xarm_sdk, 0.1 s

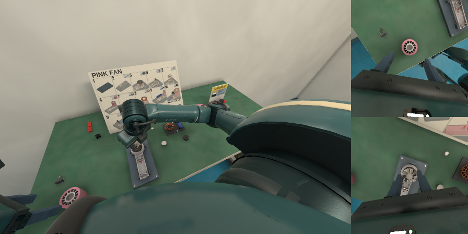R 420 -75 78, 30 10 -95, 33 -95 0, 39. L 345 202 121, 21 -26 -94, -78 -62 -1, 78. Base. Camera 96 -47 502, 58 -41 -71, -58 -82 0
right.set_servo_cartesian([420.0, -74.5, 77.9, 179.7, -18.1, 19.1])
right.set_gripper_position(302)
left.set_servo_cartesian([345.0, 201.8, 121.5, -179.7, -19.5, -51.5])
left.set_gripper_position(605)
base.move(0.0, 0.0, 0.0)

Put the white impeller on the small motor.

right.set_servo_cartesian([420.7, -72.9, 75.9, 179.9, -18.3, 18.9])
right.set_gripper_position(225)
base.move(-0.1, 0.2, 0.0)
